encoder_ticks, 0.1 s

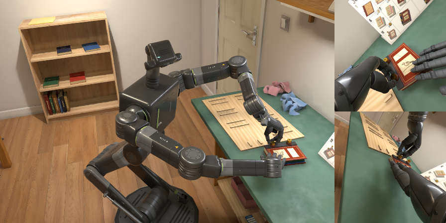R joints 91 13 -91 45 135 -64 -78, 613 14 -6, -1 23 -97, -9 97 23, 30, tips 55 104 74, 27 144 97, 4 153 102, -18 145 97, -40 123 85. L joints 113 34 -108 99 63 -83 99, 587 178 59, -1 0 -100, -86 -51 0, 8, tips 16 -30 124, 22 -62 127, 5 -45 121, -10 -43 55, -22 -41 51. Torso joints 181. Base. Camera 758 -1066 955, -44 74 -51, 88 48 -6
3082,2196,1016,2566,3589,1323,1155,30,55,104,74,27,144,97,4,153,102,-18,145,97,-40,123,85,3333,2432,824,3170,2760,1106,3173,8,16,-30,124,22,-62,127,5,-45,121,-10,-43,55,-22,-41,51,181,0,0,2048

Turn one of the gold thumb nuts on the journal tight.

3088,2183,994,2557,3569,1318,1171,15,56,104,75,27,144,96,4,131,120,-18,145,97,-40,123,85,3333,2429,826,3167,2761,1108,3173,14,16,-27,124,22,-66,126,6,-53,122,-10,-42,56,-22,-42,51,180,0,0,2048
